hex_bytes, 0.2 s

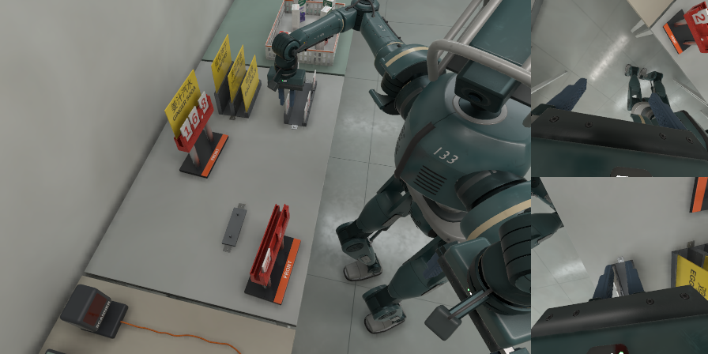R 17 813 869, 1 100 0, -96 1 27, 22. L 225 514 121, 0 100 0, -26 0 97, 110. Base. Camera 1822, -6 82 57, 100 7 0

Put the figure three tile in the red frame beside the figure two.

5BD85784F80180D7E5CD0800800800800800800000800800800
